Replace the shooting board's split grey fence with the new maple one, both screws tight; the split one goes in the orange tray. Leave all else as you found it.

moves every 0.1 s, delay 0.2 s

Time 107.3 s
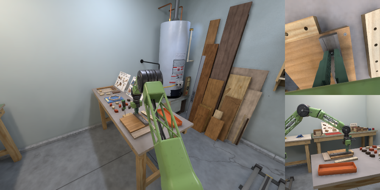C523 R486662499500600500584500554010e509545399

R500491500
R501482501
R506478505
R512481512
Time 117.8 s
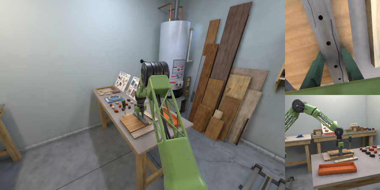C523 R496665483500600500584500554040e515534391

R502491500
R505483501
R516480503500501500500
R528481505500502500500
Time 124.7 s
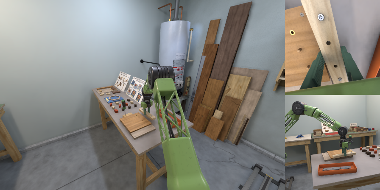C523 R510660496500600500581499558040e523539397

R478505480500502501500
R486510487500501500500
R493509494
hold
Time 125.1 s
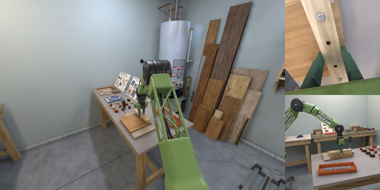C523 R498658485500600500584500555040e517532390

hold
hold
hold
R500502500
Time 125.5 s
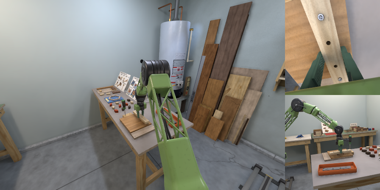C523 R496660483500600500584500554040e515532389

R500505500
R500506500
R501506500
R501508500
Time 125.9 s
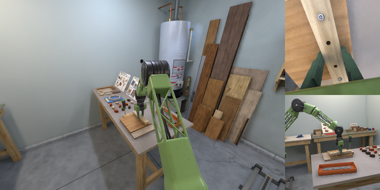C523 R496662483500600500584500554040e515533390

R500509500
R500505500
hold
hold
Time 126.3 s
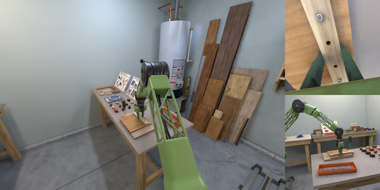C523 R496665483500600500584500554040e515534391

R500501500500501500511
hold
R500501500500500500500
hold
R499491500
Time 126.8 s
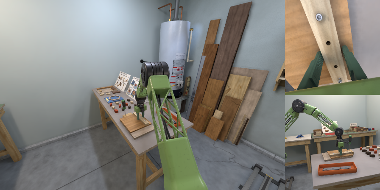C523 R496665483500600500584500554050e515534391

R497475501500499500500
R492463503500497500506
R485460506499494499500
R478461509498493499500
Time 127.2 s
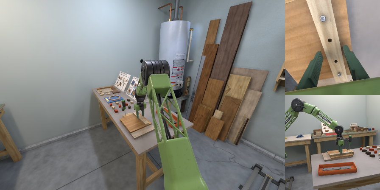C523 R495658483500600500583500555053e515532389

R474462512499492499500
R471465514499491499500
R468466514499491499500
R467467515499492499500
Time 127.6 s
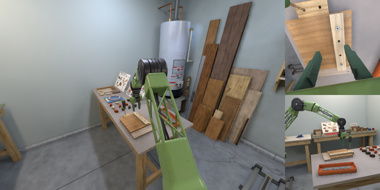C523 R485641488502600498577500564057e511530386

R466468515499492498500
R464472516499492498500
R463473517499491499500
R466483516499492499500
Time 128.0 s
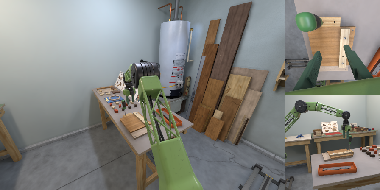C523 R470626494504600497568499574057e503535388

R470499514499493499500
R479516509499495500500
R491532504
R499537500500499500500
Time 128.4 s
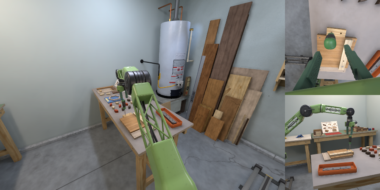C523 R456621500506600496558500581057e493546395

R501534499
R501523499
R501510500
hold
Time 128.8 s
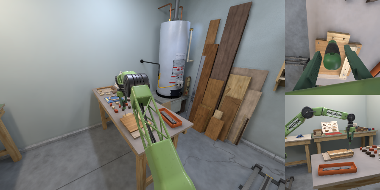C523 R455636501506600496557500582057e491550397

hold
R500500500500500500460
R500500500500500500460
R500500500500500500460
R500500500500500500460
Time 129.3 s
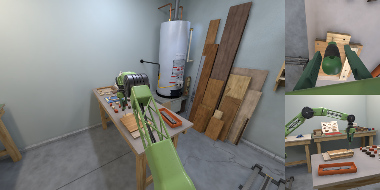C523 R455637501506600496557500582054e491550397

R500500500500500500490
R500500500500500500490
R499494500500500500490
R499483501
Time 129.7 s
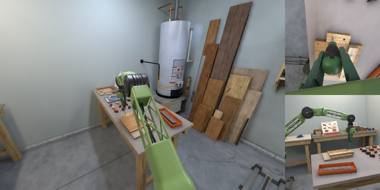C523 R455637501506600496557500582033e491550397

R502474501500497500500
R508473500500491501500
R517475499500485502500
R528477498500479503500
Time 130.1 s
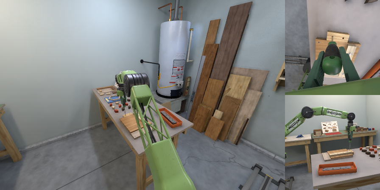C523 R455630501506600496556500583033e492549397

R535480498500474503500
R538485497500473503500
R539489497501473502500
R539492497501473502500
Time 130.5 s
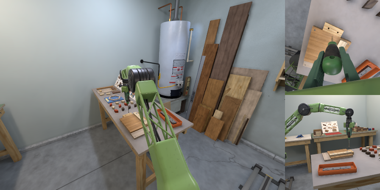C523 R466620500503600497527502596033e500541393

R532499497501478502500
R522509499501484501500
R512510499500491500500
R504506500500496500500
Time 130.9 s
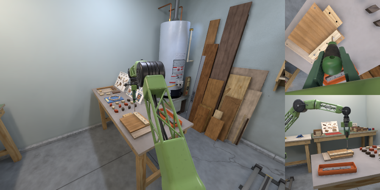C523 R483617499500600500489500599033e510533389

hold
R500499500
hold
R500501500500501500500
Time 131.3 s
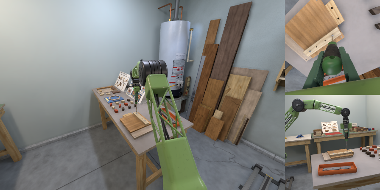C523 R486620499500600500480500598033e512532389

R500505500500502500500
R500507500
R500507500
R500505500500505500500
R500503500500512500500
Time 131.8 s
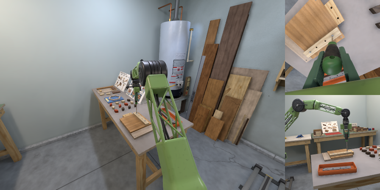C523 R486622499500600500481500598033e512533389

R499502500500521500500
R499502500500531500500
R500502500500537500500
R500502500500539500500
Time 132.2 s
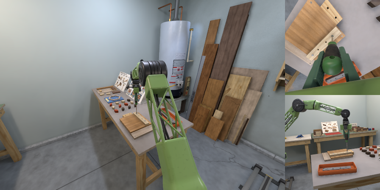C523 R486623499500600500500500600033e512533389

R500502500500540500500
R500502500500540500500
R500502500500540500500
R500502500500541500500
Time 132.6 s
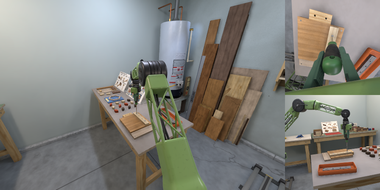C523 R486623499500600500555500583033e512533389

R500502500500541500500
R500502500500541500500
R500502501500541500500
R500502501500541500500
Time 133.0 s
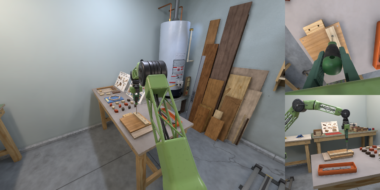C523 R486623499500600500593500536033e512533389

R500502500500541500500
R500502500500540500500
R500502500500539500500
R500502500500540500500
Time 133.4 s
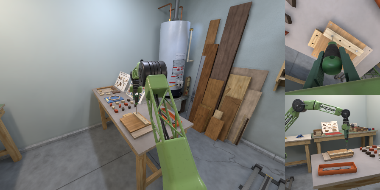C523 R486623499500600500597500474033e512533389

R500502500500540500500
R500502501500540500500
R500502500500541500500
R500502500500540500500
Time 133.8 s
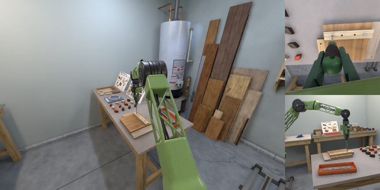C523 R486623499500600500565500424033e512533389

R500502500500539500500
R500502500500539500500
R500502500500539500500
R500502500500539500500
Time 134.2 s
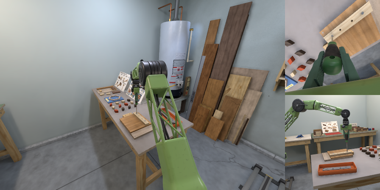C523 R486623499500600500509500400033e512533389

R500502500500540500500
R500502500500540500500
R500502501499539500500
R500502500500539500500
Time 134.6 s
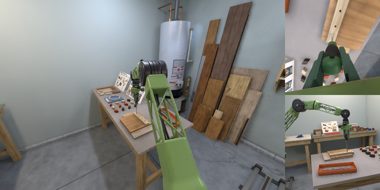C523 R486623499499600501451500413033e512533389

R500502500500533500500
R500502500500518500500
hold
hold
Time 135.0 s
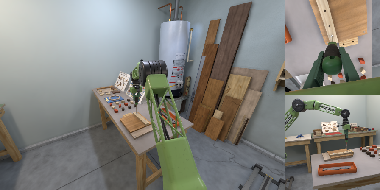C523 R486623499500600501412500453033e512533389

hold
R500498500500498500500
R500495500500494500500
R500495500500481500500
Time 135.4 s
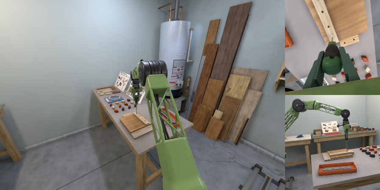C523 R486623499500600500410500457033e512533389

R500497500500467500500
R500500500500462500500
R500500500500462500500
R500500500500461500500
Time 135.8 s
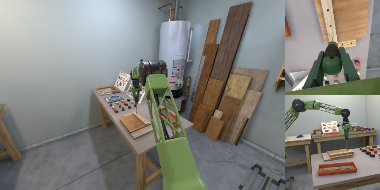C523 R486622499500600500426500433033e512532389

R500500500500461500500
R500499500500461500500
R500499500500461500500
R500500500500461500500
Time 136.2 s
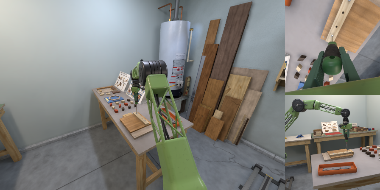C523 R486622499500600500477500403033e512532389

R500500500500462500500
R500500500500462500500
R500500500500461500500
R500500500500461500500
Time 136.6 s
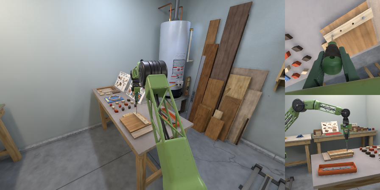C523 R486622499500600500536500407033e512533389

R500500500500461500500
R500499500500461500500
R500499500500461500500
R500500500500461500500
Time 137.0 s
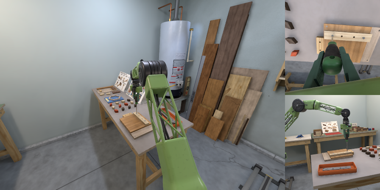C523 R486622499500600500583500444033e512533389

R500500500500461500500
R500500500500461500500
R500500500500461500500
R500500500500462500500
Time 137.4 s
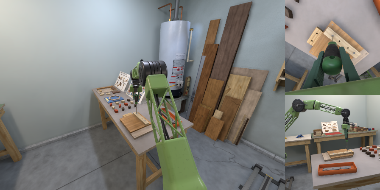C523 R486622499500600500600500501033e512533389

R500500500500462500500
R500499500500461500500
R500499500500461500500
R500500500500461500500
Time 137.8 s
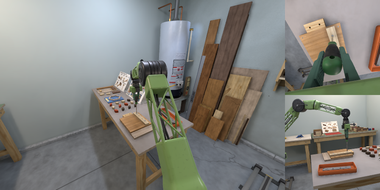C523 R486622499500600500582500557033e512533389

R500500500500461500500
R500500500500461500500
R500499500500461500500
R500500500500461500500
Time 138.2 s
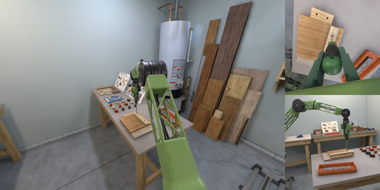C523 R486622499500600500535500594033e512533389

R500500500500461500500
R500500500500463500500
R500502500500475500500
R500506500
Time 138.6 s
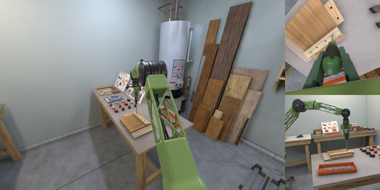C523 R486622499500600500475500597033e512533389

R500505500500512500500
R500502499500530500500
R500501499500538500500
R500501500500539500500
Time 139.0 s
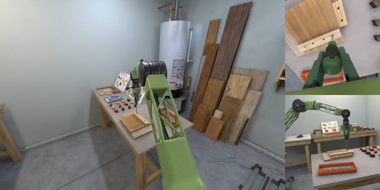C523 R486623499500600500462500592033e512533390

R500501500500539500500
R500501500500539500500
R500501500500539500500
R500501500500539500500
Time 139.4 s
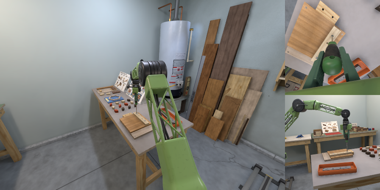C523 R486623499500600500520500598033e512533389

R500501500500539500500
R500501500500539500500
R500501500500540500500
R500501500500540500500
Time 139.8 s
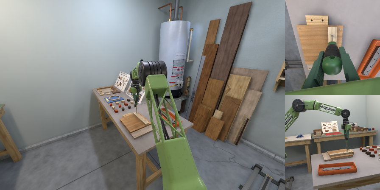C523 R486623499500600500572500569033e512533389

R500501501500539500500
R500501501500539500500
R500501500500539500500
R500501500501539500500
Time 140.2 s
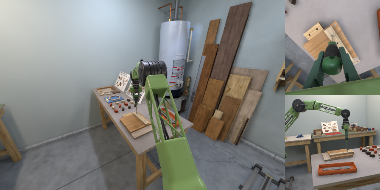C523 R486623499500600500599500515033e512533390

R500501500500539500500
R500501501500539500500
R500501500500539500500
R500501500500539500500
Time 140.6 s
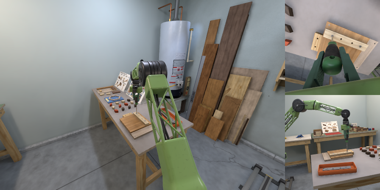C523 R486623499500600500590500456033e512533390

R500501500500539500500
R500501500500539500500
R500501500500539500500
R500501500500539500500
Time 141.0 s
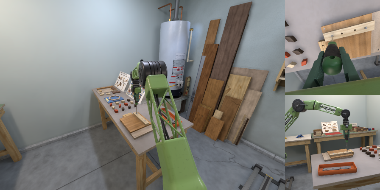C523 R486623499500600500548500412033e512533389

R500501500500539500500
R500501500500539500500
R500501500500539500500
R500501500500539500500
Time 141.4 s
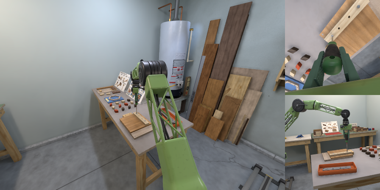C523 R486623499499600500490500401033e512533389

R500501500499540500500
R500501500499540500500
R500501500500539500500
R500501500500528500500
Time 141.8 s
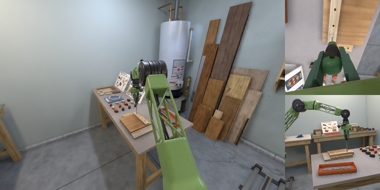C523 R486623499500600500434500425033e512533389

R500501500499512500500
hold
hold
R500498500500498500500
